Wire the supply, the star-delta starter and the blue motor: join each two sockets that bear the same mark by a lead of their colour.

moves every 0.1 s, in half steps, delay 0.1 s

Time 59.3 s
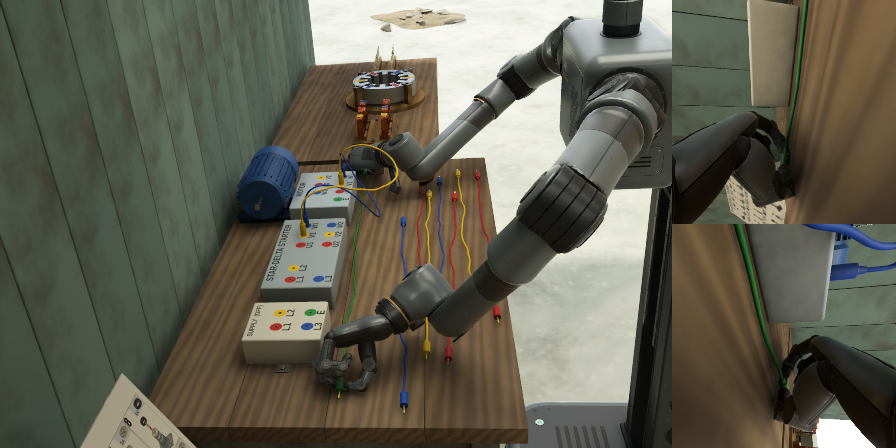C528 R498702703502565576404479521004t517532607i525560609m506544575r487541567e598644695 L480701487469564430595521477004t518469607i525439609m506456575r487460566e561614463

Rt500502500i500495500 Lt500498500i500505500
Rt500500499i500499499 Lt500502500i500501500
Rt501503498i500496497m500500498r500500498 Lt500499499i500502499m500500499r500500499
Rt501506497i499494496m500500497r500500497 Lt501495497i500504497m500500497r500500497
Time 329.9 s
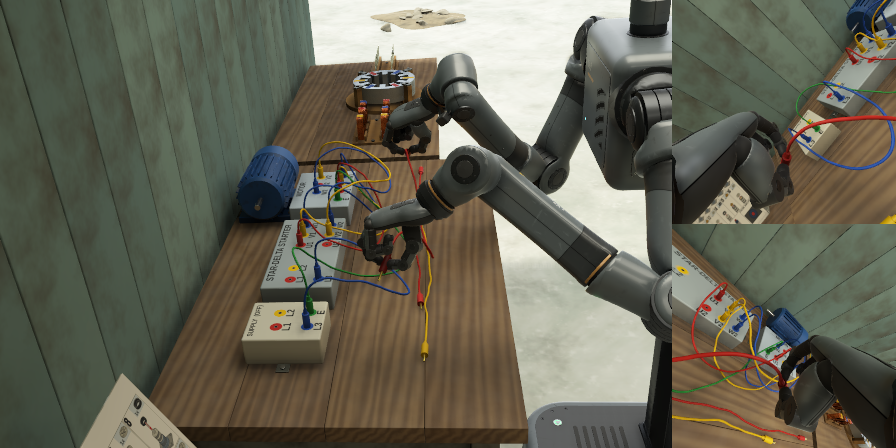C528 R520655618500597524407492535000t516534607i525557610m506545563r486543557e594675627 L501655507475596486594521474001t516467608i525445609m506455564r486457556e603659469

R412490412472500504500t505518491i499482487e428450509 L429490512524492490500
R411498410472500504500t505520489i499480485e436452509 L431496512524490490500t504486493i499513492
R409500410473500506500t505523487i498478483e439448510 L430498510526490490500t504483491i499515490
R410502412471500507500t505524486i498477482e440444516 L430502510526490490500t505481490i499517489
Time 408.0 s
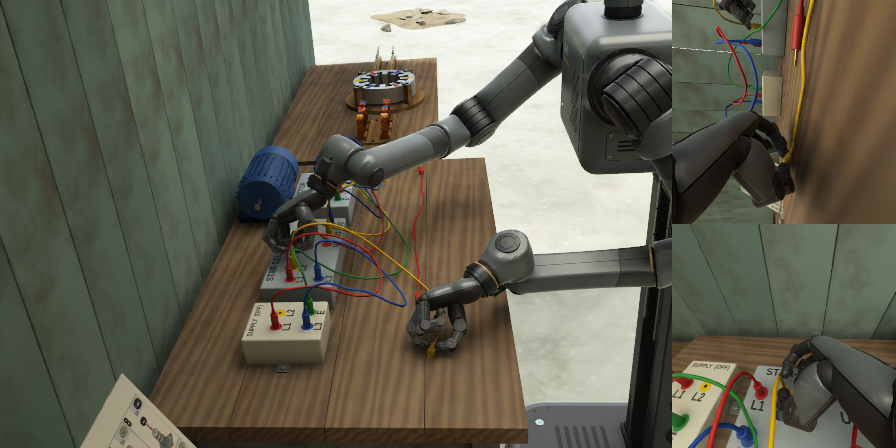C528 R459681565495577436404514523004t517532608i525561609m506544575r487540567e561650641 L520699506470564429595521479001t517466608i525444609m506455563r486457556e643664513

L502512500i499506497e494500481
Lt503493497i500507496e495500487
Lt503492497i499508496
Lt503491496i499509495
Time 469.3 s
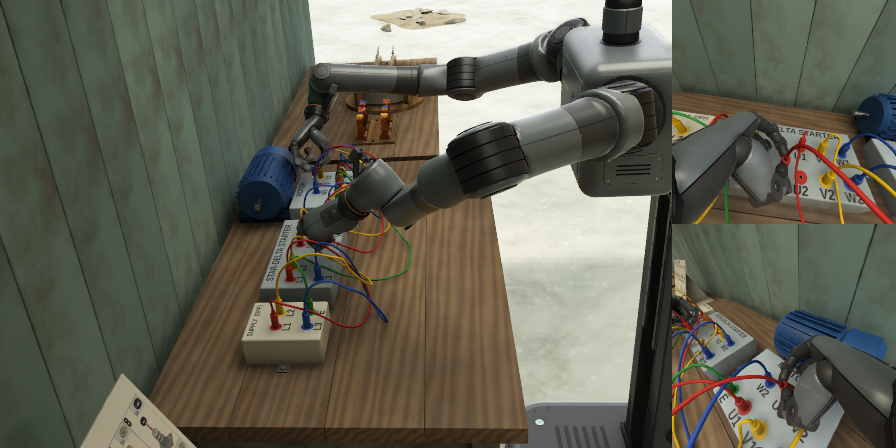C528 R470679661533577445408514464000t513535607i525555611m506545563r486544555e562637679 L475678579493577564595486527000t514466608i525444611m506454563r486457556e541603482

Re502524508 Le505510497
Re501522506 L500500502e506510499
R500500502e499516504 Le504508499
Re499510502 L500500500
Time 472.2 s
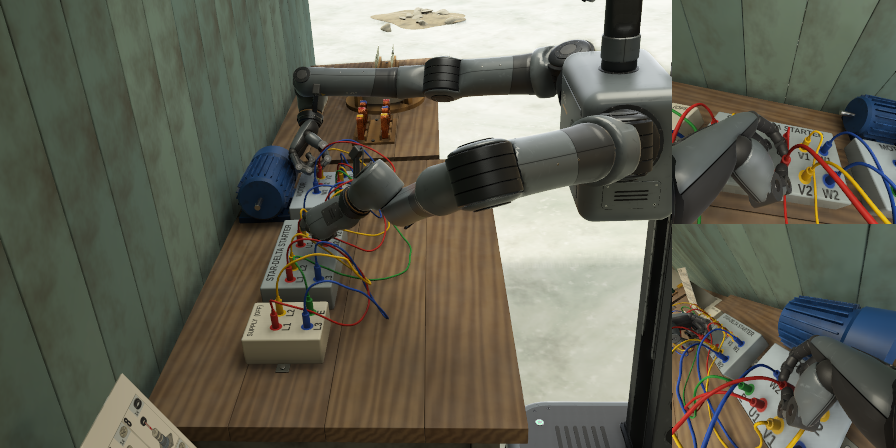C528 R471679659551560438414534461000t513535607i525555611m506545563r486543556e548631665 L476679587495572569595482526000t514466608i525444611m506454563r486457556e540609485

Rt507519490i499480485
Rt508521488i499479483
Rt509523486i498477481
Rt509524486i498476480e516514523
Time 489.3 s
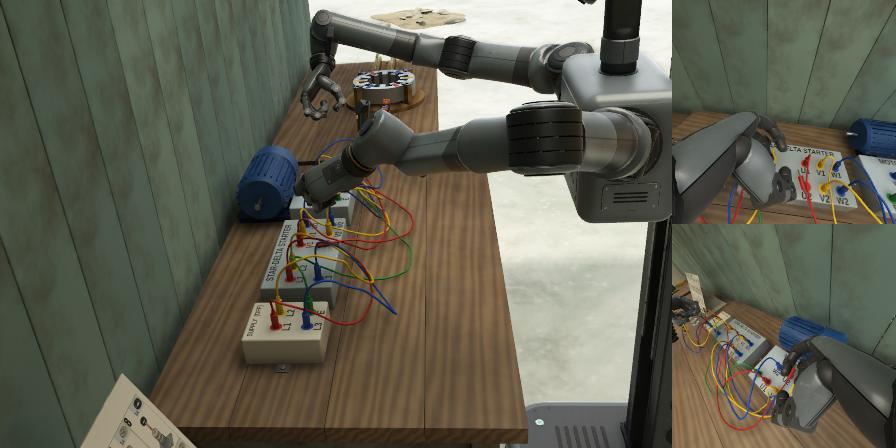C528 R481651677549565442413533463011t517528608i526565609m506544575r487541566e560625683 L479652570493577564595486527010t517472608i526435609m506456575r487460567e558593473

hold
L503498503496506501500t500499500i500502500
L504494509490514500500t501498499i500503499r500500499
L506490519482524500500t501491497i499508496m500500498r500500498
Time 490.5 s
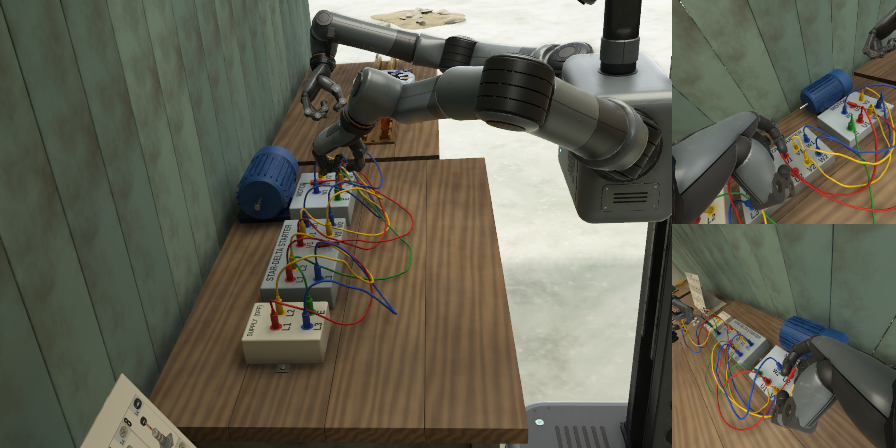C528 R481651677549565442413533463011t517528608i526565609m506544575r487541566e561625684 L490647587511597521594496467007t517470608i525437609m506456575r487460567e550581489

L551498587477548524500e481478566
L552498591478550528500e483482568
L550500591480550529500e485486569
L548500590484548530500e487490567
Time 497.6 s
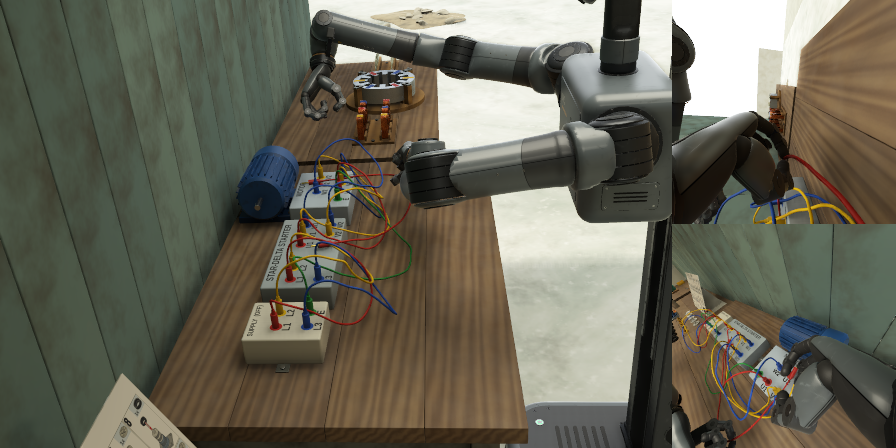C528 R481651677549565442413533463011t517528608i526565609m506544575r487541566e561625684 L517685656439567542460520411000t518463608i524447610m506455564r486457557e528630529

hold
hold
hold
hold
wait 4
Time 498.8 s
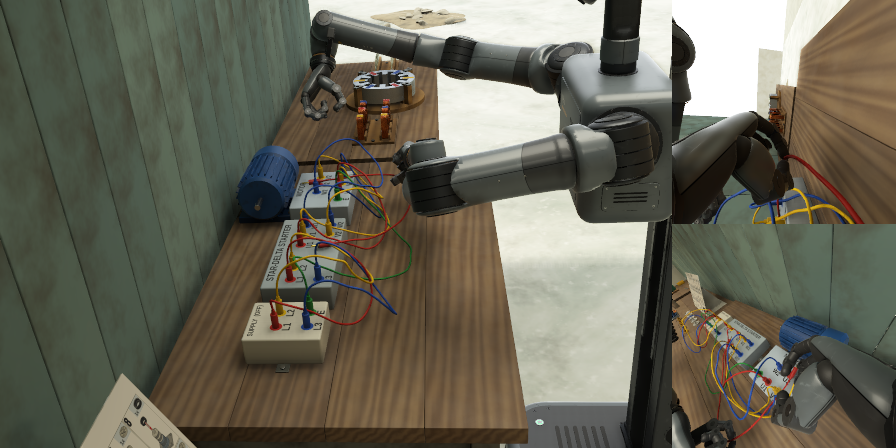C528 R481651677549565442413533463011t517528608i526565609m506544575r487541566e561625684 L517685656439567542460520411000t518463608i524447610m506455564r486457557e528635528

Le518566488
L502500500e522568491
Le528570496
Le533574499
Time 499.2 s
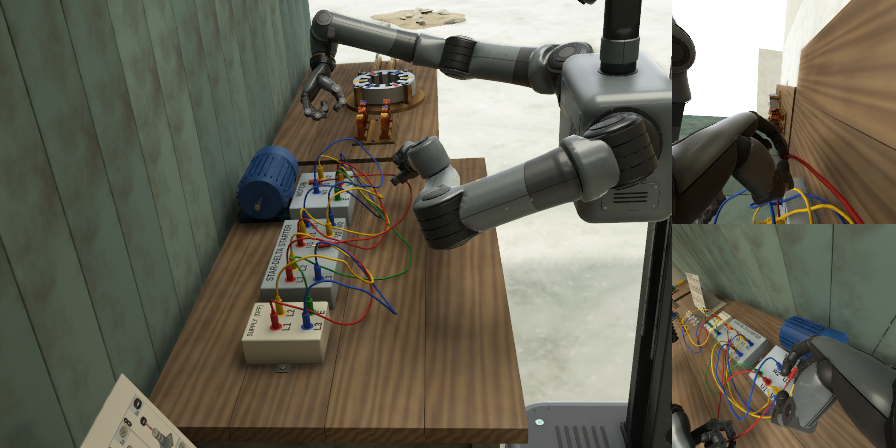C528 R481651677549565442413533463011t517528608i526565609m506544575r487541566e561625684 L517685656439567542460520411000t518463608i524447610m506455564r486457557e532649525

L500494502e532566505
L503466512500498498500e510520518
L501434522497496495500e487470532
L495416530494492493500e475442541
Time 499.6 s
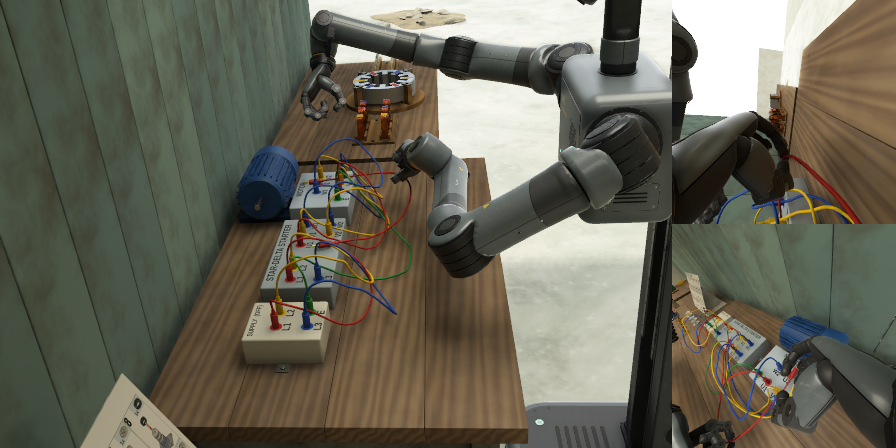C528 R481651677550565442413533463011t517528608i526565609m506544575r487541566e560625684 L517682656440568542461520410000t518463608i524447610m506455564r486457557e537660526

L486410530494490493500
L473408527496490493500
L460410522496492493500
L448412516496492493500
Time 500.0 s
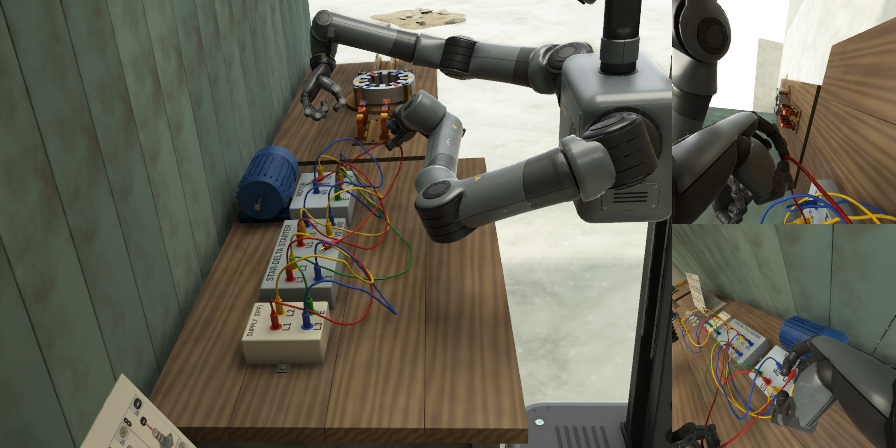C528 R481651677549565442413533463011t517528608i526565609m506544575r487541566e561625684 L514663663441573535468519407000t518463608i524447610m506455564r486457557e532646535

L441418510498490490500
L433422501498490490500
L429424494496492493500
L432432489496492493500
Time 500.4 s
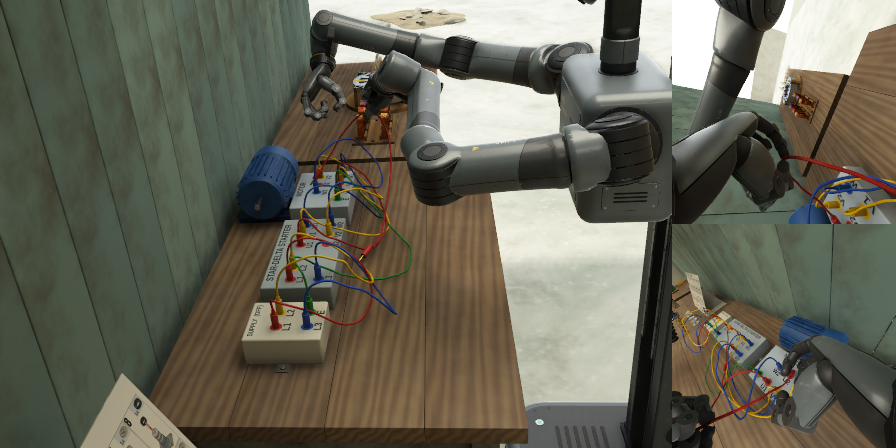C528 R481651677549565442413533463011t517528608i526565609m506544575r487541566e561625684 L501645665444578529475518405000t518463608i524447610m506455564r486457557e530631541

L437434486498494492500t500492497i499507496
L447440486499496494500t501491496
L456446486499496496500i499509495
L464454486t501490495i499510494r500500499
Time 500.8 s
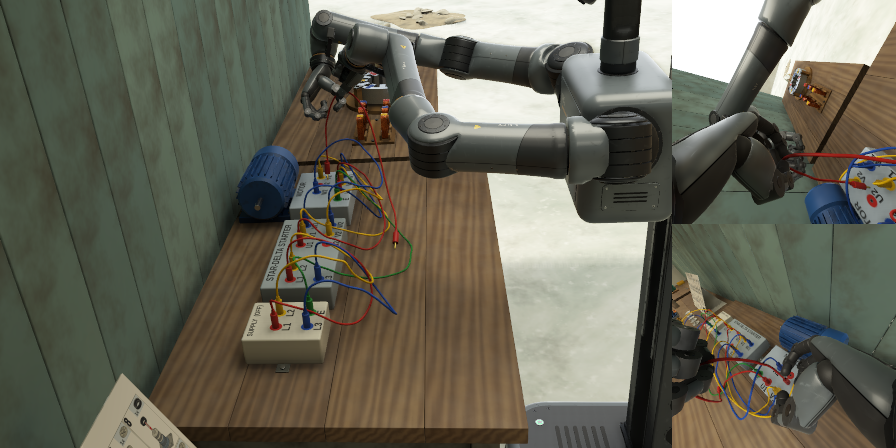C528 R481651677549565442413533463011t517528608i526565609m506544575r487541566e561625684 L488631662448581525480517403000t518463608i524446610m506455564r486457557e530621545

L474464487t500493496i499507496m500500499
L484476491t500494497i499506497
L490484494
Lm500500501r500500501
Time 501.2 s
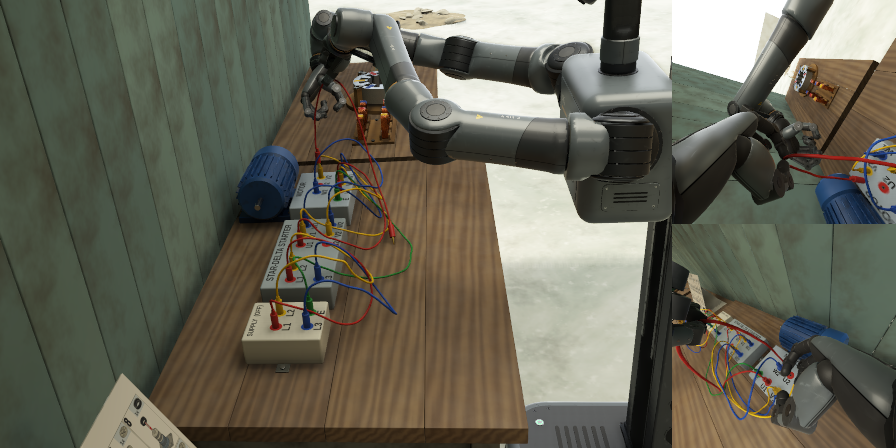C528 R481651677549565442413533463011t517528608i526565609m506544575r487541566e561625684 L481623660448582524481517403000t518463608i524447610m506455563r486457556e531615547

L498498499
hold
hold
hold
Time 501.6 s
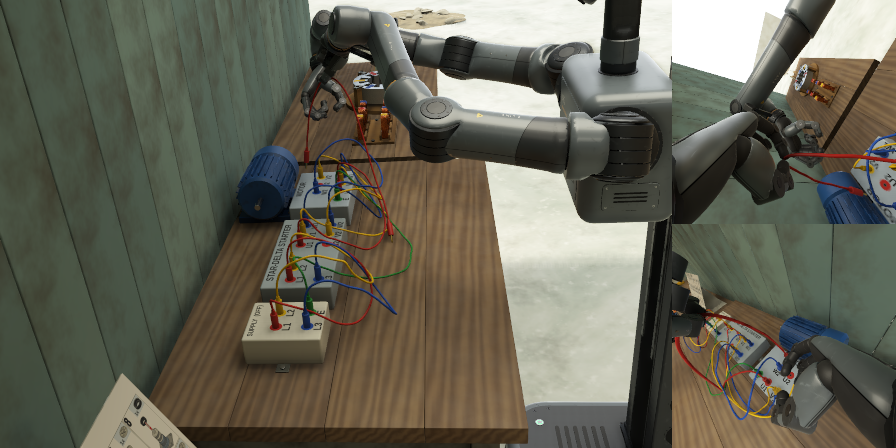C528 R481651677549565442413533463011t517528608i526565609m506544575r487541566e561625684 L481622659448582524482517403000t518463608i524447610m506455564r486457557e531615547

hold
hold
hold
hold
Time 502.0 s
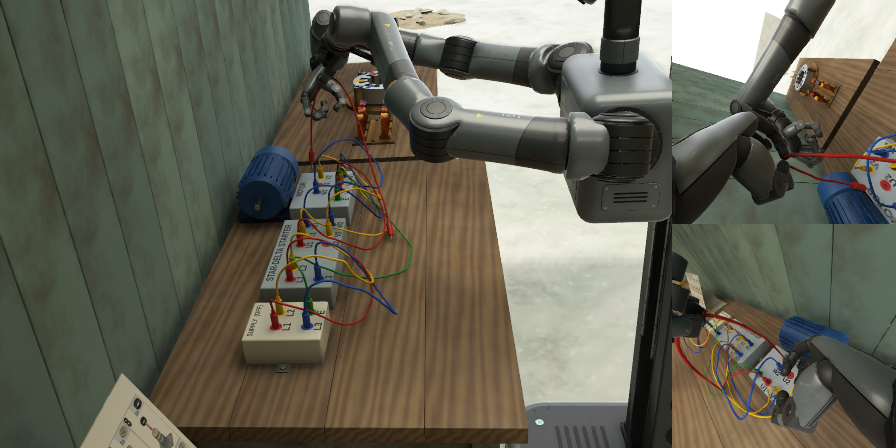C528 R481651677549565442413533463011t517528608i526565609m506544575r487541566e561625684 L481622659448582524482517403000t518463608i524447610m506455564r486457557e531615547

hold
hold
hold
hold
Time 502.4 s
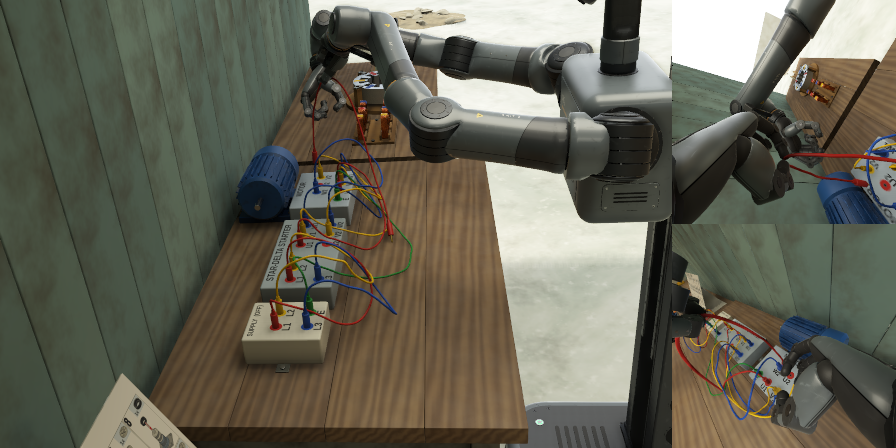C528 R481651677549565442413533463011t517528608i526565609m506544575r487541566e561625684 L481622659448582524482517403000t518463608i524447610m506455564r486457557e531615547

hold
hold
hold
hold
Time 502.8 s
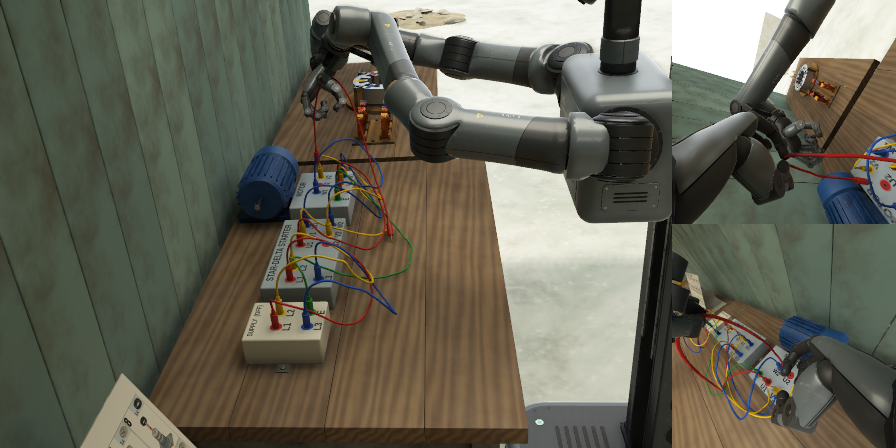C528 R481651677549565442413533463011t517528608i526565609m506544575r487541566e561625684 L481622659448582524482517403000t518463608i524447610m506455564r486457557e531615547

hold
hold
hold
hold
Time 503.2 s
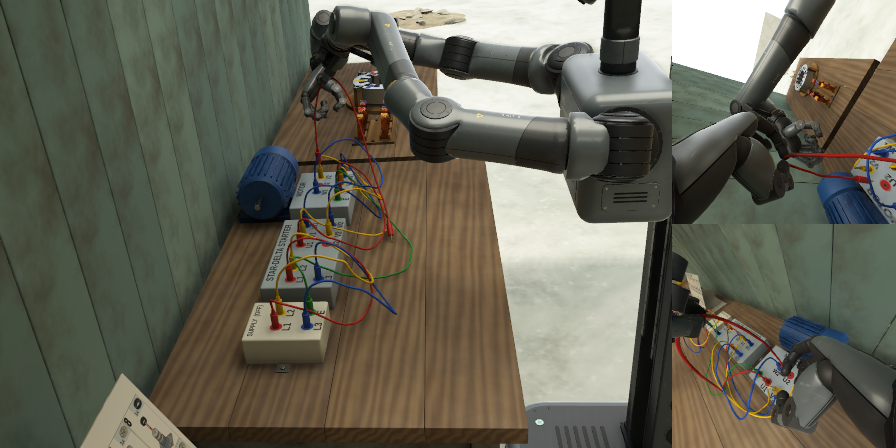C528 R481651677549565442413533463011t517528608i526565609m506544575r487541566e561625684 L481622659448582524482517403000t518463608i524447610m506455564r486457557e531615547

hold
hold
hold
hold
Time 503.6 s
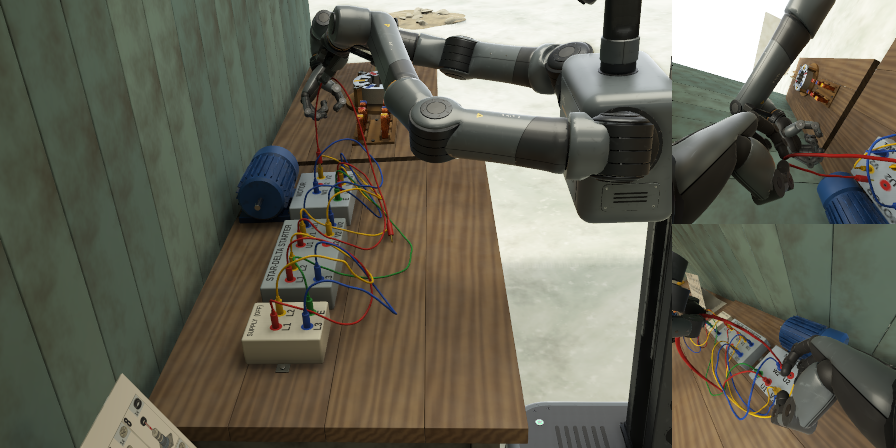C528 R481651677549565442413533463011t517528608i526565609m506544575r487541566e561625684 L481622659448582524482517403000t518463608i524447610m506455564r486457557e531615547

hold
R483512496506500509500t500498500i500502500
R465526492510500518500
R460534487511502522500
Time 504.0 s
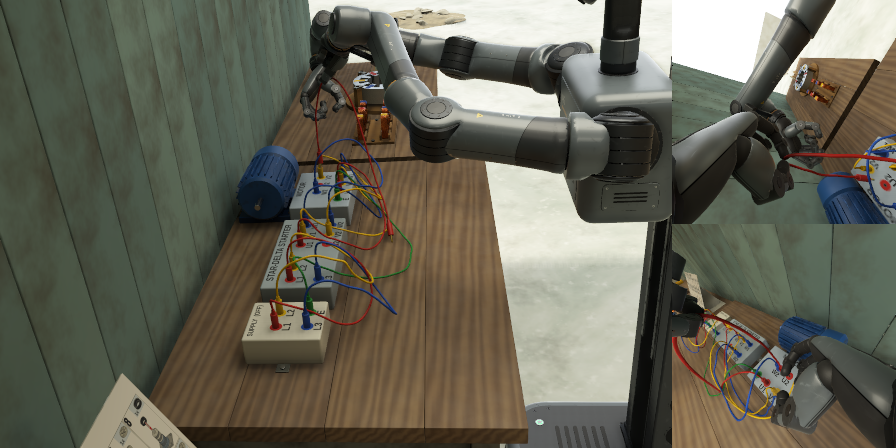C528 R480652677548567443412532464011t517527608i526565609m506544575r487541566e560625683 L481622659448582524482517403000t518463608i524447610m506455564r486457557e531615547

R464538486511502522500
R469536481513502522500e518520514
R472532476513502522500
R483530473511502520500
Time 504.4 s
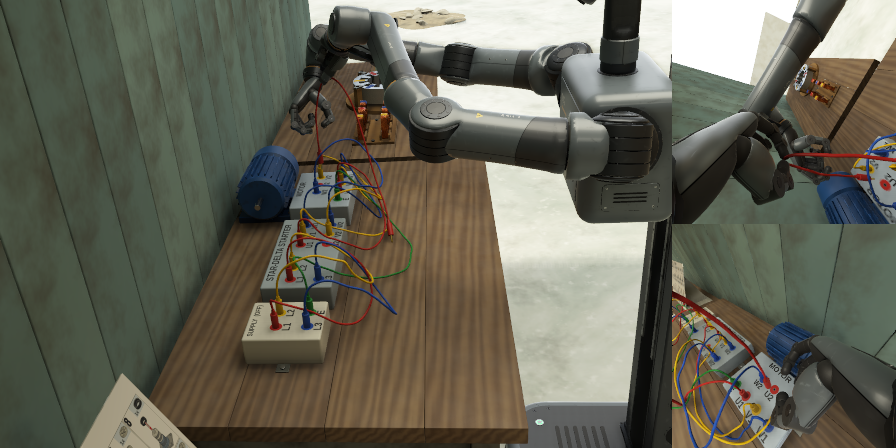C528 R471661674536579450408520467013t517526608i526567609m506544575r487541566e561629684 L481622659448582524482517403000t518463608i524447610m506455564r486457557e531615547

R496528472508502517500
R506526474505502513500
R511522477504500507500
R512518483503500503500
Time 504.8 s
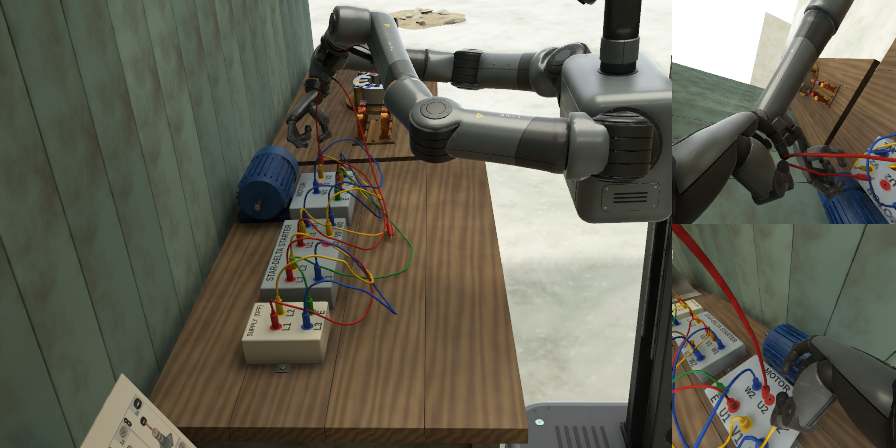C528 R469667668525586455406511469013t517526608i526567609m506544575r487541566e568635689 L481622659448582524482517403000t518463608i524447610m506455564r486457557e531615547

R509514486
R506510490
R503504495
R501502498
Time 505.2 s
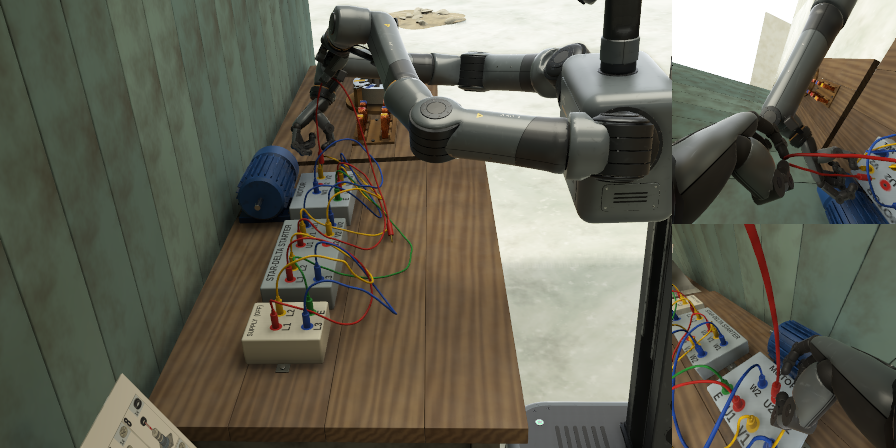C528 R471671665523587456405510469013t517526608i526567609m506544575r487541566e571637691 L481622659448582524482517403000t518463608i524447610m506455564r486457557e531615547

hold
hold
R505502497t500501500i500499500
R509504494t501507498i500493497m500500498r500500499
R507504496t500502500i500498500m500500499r500500501
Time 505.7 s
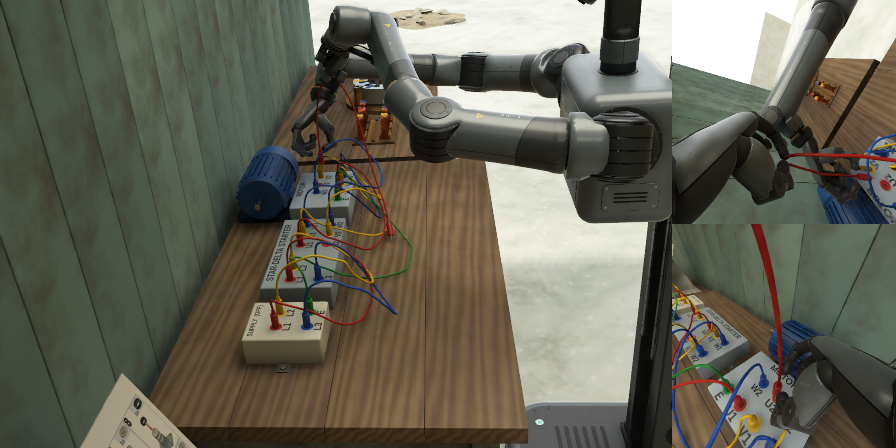C528 R471671664523587456405510469013t517526608i526567609m506544575r487541566e572637691 L481622659448582524482517403000t518463608i524447610m506455564r486457557e531615547

R505502497t500505498i499495498r500500499
R503502497t501512496i499489495m500500497r500500497
Rt500499500i500499500m500500501r500499500
Ri500505503r500500502
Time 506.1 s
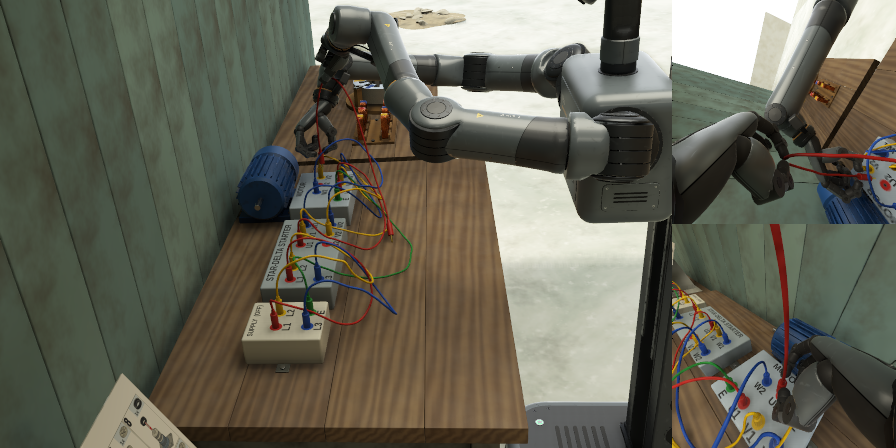C528 R473672663523587456405510469002t518533606i525559606m506544574r487541565e573638692 L481622659448582524482517403000t518463608i524447610m506455564r486457557e531615547

Rt500494502i501506503r500500502
hold
Rt500499501i500501500
Rt500502501i500497500
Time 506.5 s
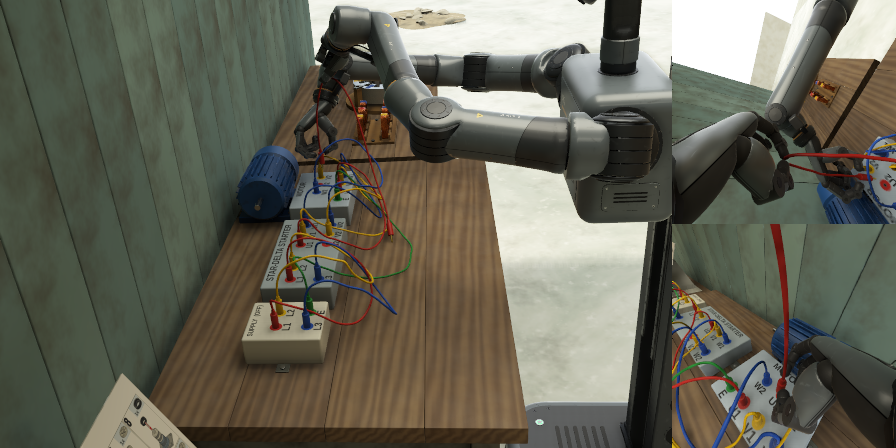C528 R473672663523587456405510469009t518528607i526564609m506544575r487540567e573638692 L481622659448582524482517403000t518463608i524447610m506455564r486457557e531615547

R502500500t500505500i500495500
Ri500495500
Ri500495500
R501498498t500502500i500495500
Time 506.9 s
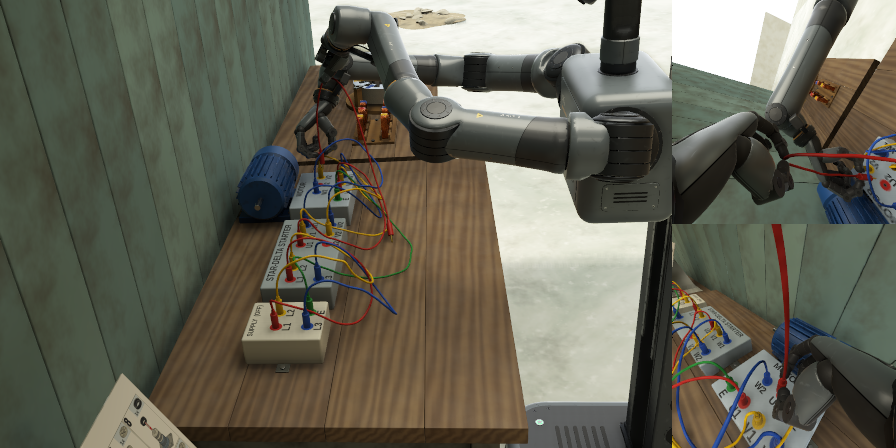C528 R473672663523587456405510469003t518532608i525559609m506544575r487540567e573638692 L481622659448582524482517403000t518463608i524447610m506455564r486457557e531615547

Rt500497500i500499500
Rt500500499i500497498m500500499
Rt501505497i500495496m500500497r500500497
Rt501508496i500493495
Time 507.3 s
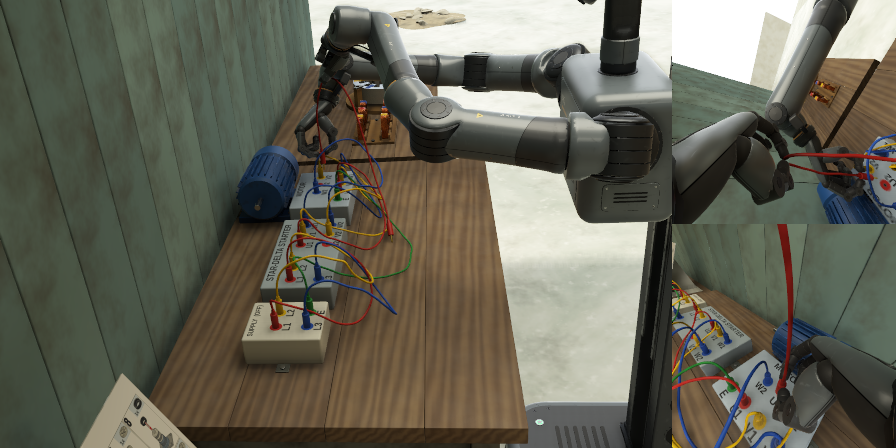C528 R473672663523587456405510469003t517531607i525557609m506544574r487540566e573638692 L481622659448582524482517403000t518463608i524447610m506455564r486457557e531615547

Ri500495497m500500497r500500497
R500500500t501508497i499493497m500500497r500500497
Rm500500497r500500497
Rm500500497r500500497
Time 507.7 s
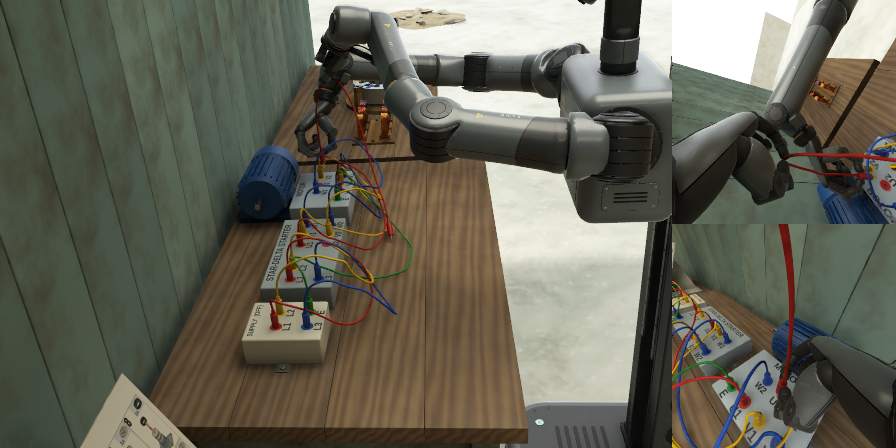C528 R473672663523587456405510469001t517533607i525556609m506544570r487540562e573638692 L481622659448582524482517403000t518463608i524447610m506455564r486457557e531615547

Rt502508497i500492496m500500497r500500497
Rt502511496i499490495m500500497
Rt504518491i499484489m500500497r500501498
Rt505523487i499479484
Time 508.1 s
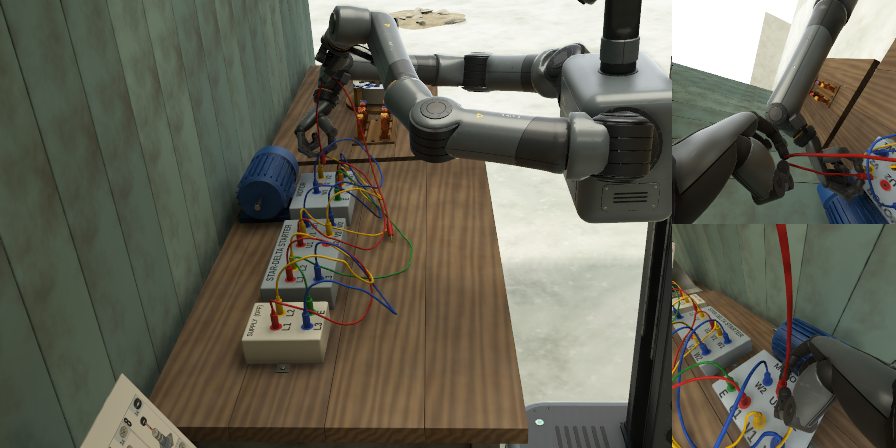C528 R473672663523587456405510469000t517533607i525556609m506544567r487540559e573638692 L481622659448582524482517403000t518463608i524447610m506455564r486457557e531615547

Rt505523486m500501498r500501499
Rt505525486i498477483m500501498r500501499
hold
Ri498477482r500501499
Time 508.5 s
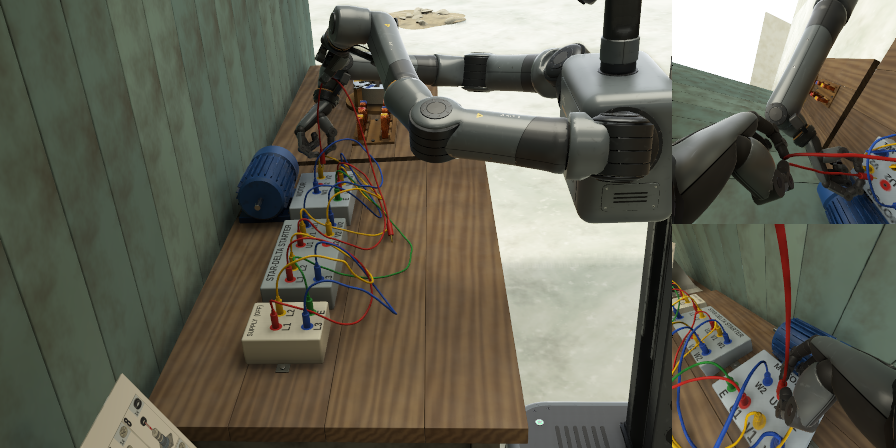C528 R473672663523587456405510469000t515534608i525556610m506545564r487542558e573638692 L481622659448582524482517403000t518463608i524447610m506455564r486457557e531615547

hold
hold
R496502499500500502500 L495504497
R489508496502500501500 L490510492
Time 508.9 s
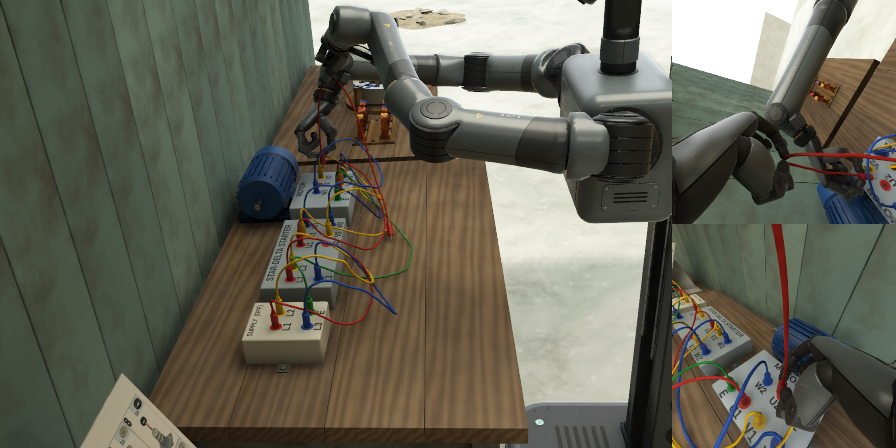C528 R473672663523587456405510469000t515534608i525556610m506545564r486543557e573638692 L481622659448582524481517403000t518463608i524447610m506455564r486457557e531615547

R485514495504500501500 L486516491
R485518495505500503500 L484522491
R487522497t508524485i498477481 L486524493
R491524498502500501500 L490524494
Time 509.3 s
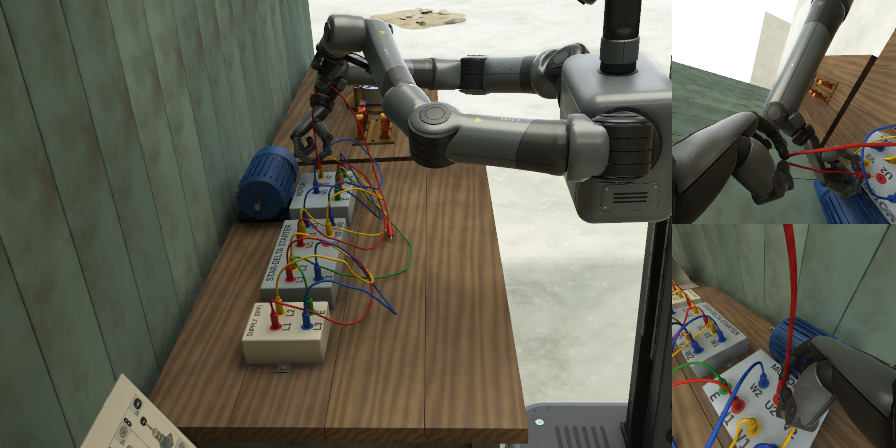C528 R470676662522588458405509469000t515534608i525556610m506545564r486543557e571639691 L477626658448582524482517403000t518463608i524447610m506455564r486457557e531617546

R496520499 L495522497
R500516498 L500520498
R500510500 L502512500
R502506500 L500506498
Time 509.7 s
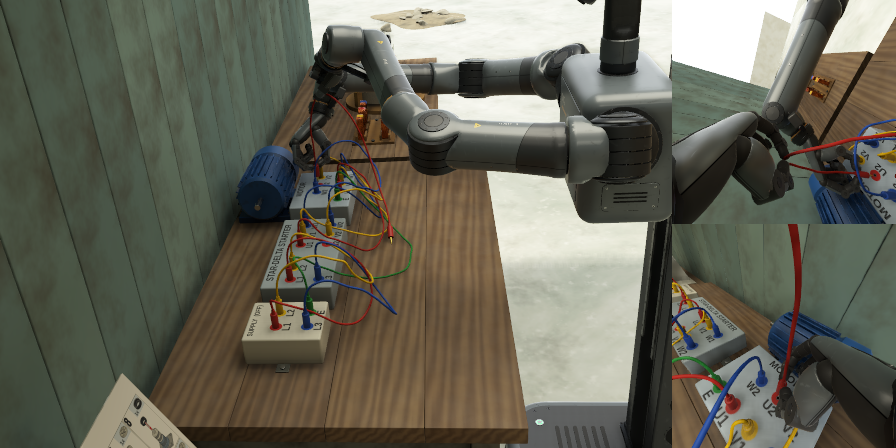C528 R469680662522589459405509469000t515534608i525556610m506545564r486543557e570640689 L477631657448582524481517403000t518463608i524447610m506455564r486457557e530620545

L500502500
R500500500
hold
hold
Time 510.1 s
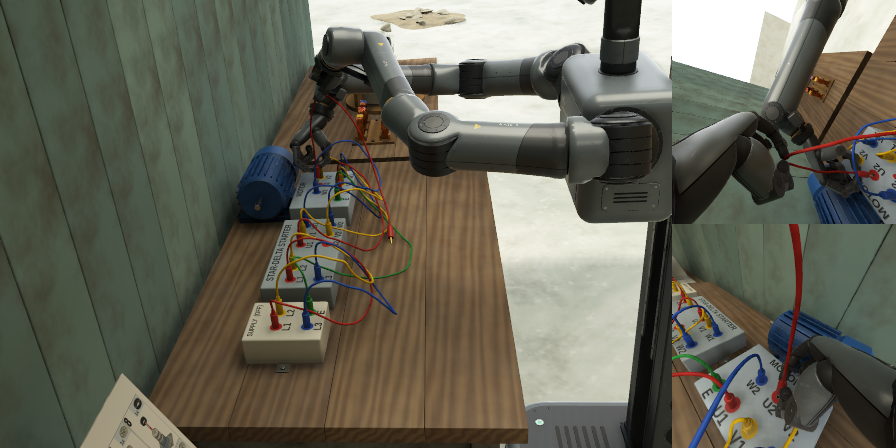C528 R469680662522589459405509469000t515534608i525556610m506545564r486543557e570641689 L476631657448582524482517403000t518463608i524447610m506455564r486457557e530621545

R501500498502500500500 L500500498
R503500497 L500502498
R504500499 L500504500
R502502500 L502504500
R500506500 L502506500
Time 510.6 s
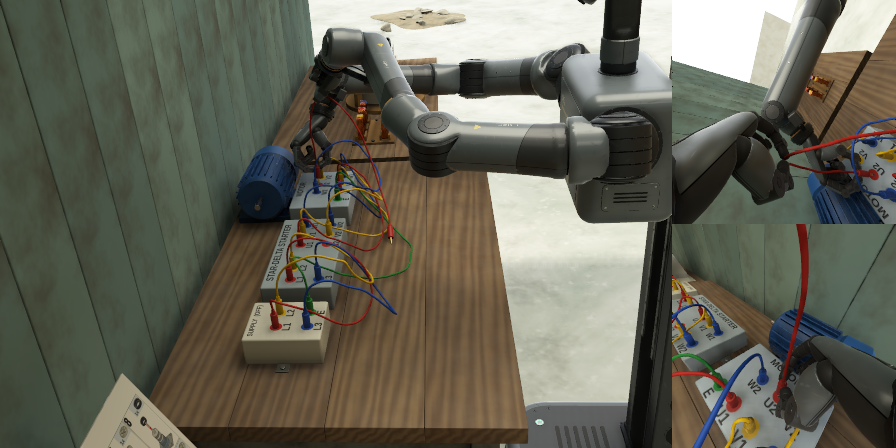C528 R469681662522589460405509469000t515534608i525556610m506545564r486543557e570641690 L476632657448582524482517403000t518463608i524447610m506455564r486457557e530621544

R500508500 L500506500
L500504500
hold
hold
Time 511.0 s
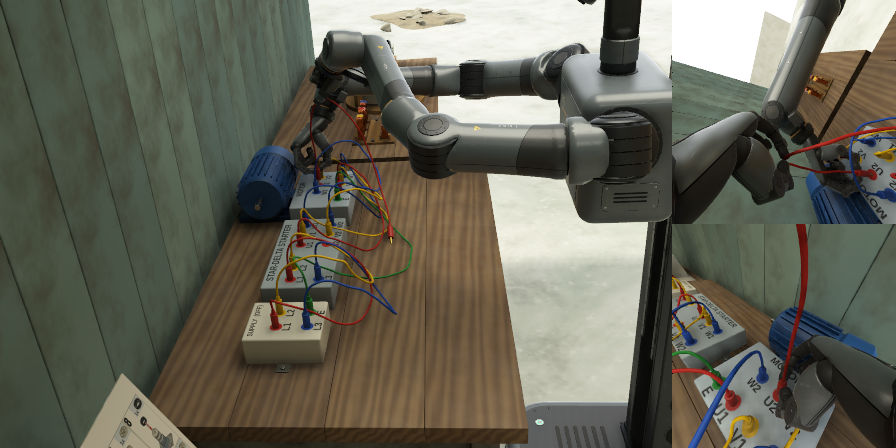C528 R469682662522589460405509469000t515534608i525556610m506545564r486543557e570641690 L476633657448582524482517403000t518463608i524447610m506455564r486457557e530622544

hold
R500504498 L500502500
R499510496 L500506500
R501512498 L500508500
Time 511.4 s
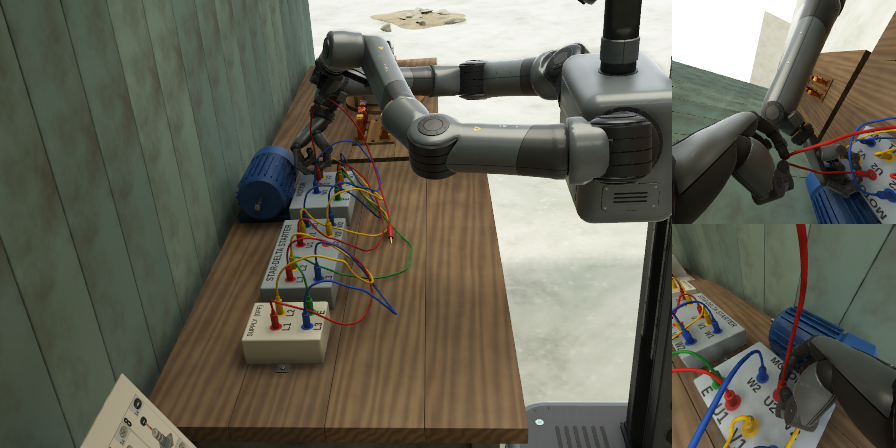C528 R469682662522589460405509469000t515534608i525556610m506545564r486543557e570641689 L476634657448582524482517403000t518463608i524447610m506455564r486457557e530622544

R501512498t508524484i498477480 L501508498
R500514500 L500508498
R500514500t506525484i498476481 L500508500
hold
